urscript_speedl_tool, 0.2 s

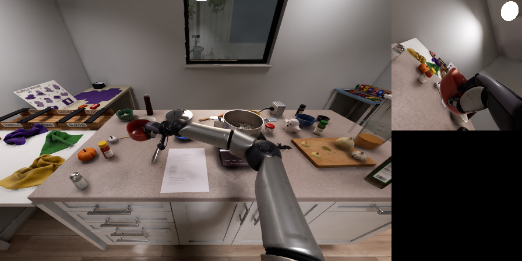R -225 378 481, -48 84 24, -75 -54 38, 0, tips 14 33 104, 18 43 106, 7 42 103, -10 41 101. Base. Head -19 35. Camera 1466, 0 58 81, 100 0 0

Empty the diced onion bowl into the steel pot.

speedl(in_tool([0.118, 0.047, 0.190, 0.04, 0.09, -0.51]), a=5)
rq_move(255)
set_thumb([0.000, 0.000, 0.000])
set_index([0.000, 0.000, 0.000])
set_middle([0.000, 0.000, 0.000])
set_ring([0.000, 0.000, 0.000])
set_base([0.000, 0.000, 0.00])
set_head([0.00, 0.00])
